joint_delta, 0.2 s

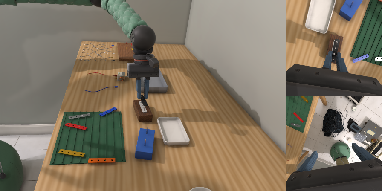R joints 96 29 -82 114 -81 98 -94, 641 17 268, 0 0 -100, 0 -100 0, 110. L joints 93 59 -101 85 94 -67 -10, 896 475 74, 21 -14 -97, -58 -81 -1, 15. Torso joints 623. Camera 1376 -110 498, -55 68 -49, 74 66 8

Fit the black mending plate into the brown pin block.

L499500500500500501500485
